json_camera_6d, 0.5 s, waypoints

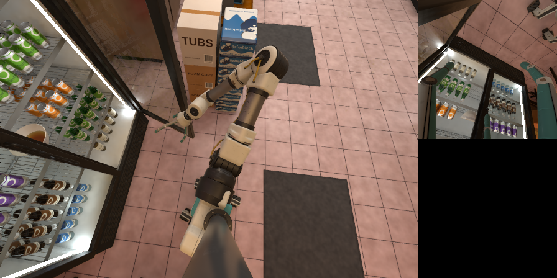R -232 -57 980, -62 32 72, -8 89 -46, 175, tips 0 -96 200, 83 48 200, -83 48 200. Base. Head -66 69. Camera 942, 0 -36 -93
{"arm": {"position": [-0.232, -0.057, 0.980], "rotation": [0.784, 0.337, 0.521, -0.077, 0.886, -0.457], "gripper": 0.175, "thumb": [0.000, -0.096, 0.200], "index": [0.083, 0.048, 0.200], "middle": [-0.083, 0.048, 0.200]}, "base": [0.000, 0.000, 0.000], "head": [-1.158, 1.200]}

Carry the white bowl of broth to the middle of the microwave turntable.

{"arm": {"position": [-0.340, -0.101, 0.988], "rotation": [0.474, 0.160, 0.866, -0.022, 0.985, -0.170], "gripper": 0.175, "thumb": [0.000, -0.096, 0.200], "index": [0.083, 0.048, 0.200], "middle": [-0.083, 0.048, 0.200]}, "base": [0.000, 0.000, 0.000], "head": [-1.158, 1.200]}
